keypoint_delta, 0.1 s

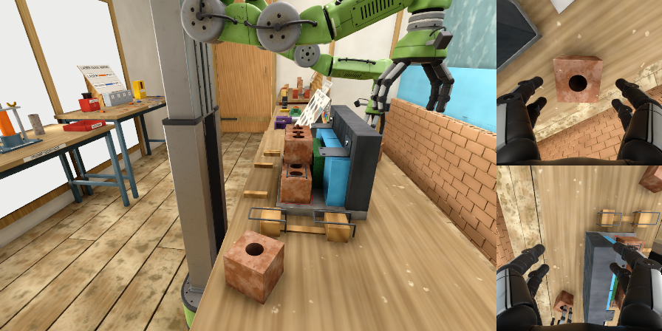R 357 104 553, -3 100 -6, -99 -2 12, 103, tips 18 -60 146, 18 59 147, -18 59 147, -18 -60 147. L 521 306 998, 0 100 0, 69 0 72, 110, tips 18 63 147, 18 -63 147, -18 -62 147, -18 63 146. Base. Camera 1167, -1 40 92, 100 3 0

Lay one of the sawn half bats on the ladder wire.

R489503457502501500493497505t500500500i500500500m500500500r500500500 L499501500498499497504500504t500500500i500500500m500500500r500500500 B500500500
